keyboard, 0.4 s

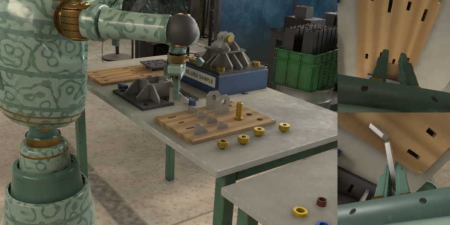R 38 475 1447, 1 100 -2, -18 -1 -98, 8. L -237 395 1955, 0 100 0, -54 0 84, 20. Base. Camera 1376, 1 35 94, 100 -2 0

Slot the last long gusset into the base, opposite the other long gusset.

R> a23 r1 w88 e28 x8
